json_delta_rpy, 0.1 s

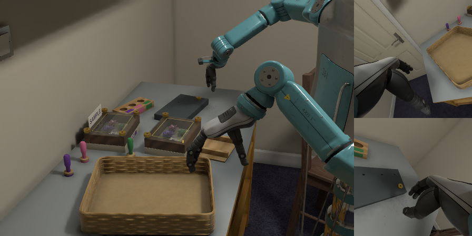R 332 -642 902, -1 0 -100, 3 -100 0, 36, tips 15 22 125, 24 72 126, 7 72 125. L 478 233 1056, 0 0 -100, -100 0 0, 96, tips 15 12 123, 21 -106 124, 4 -106 125. Base. Camera 652 1047 1547, -9 -90 -42, -99 10 -1

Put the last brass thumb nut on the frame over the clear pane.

{"right": {"position": {"x": 9.3, "y": -16.7, "z": -8.0}, "rotation": {"roll": 0.0, "pitch": -0.1, "yaw": 1.9}, "grip": 0.38}}
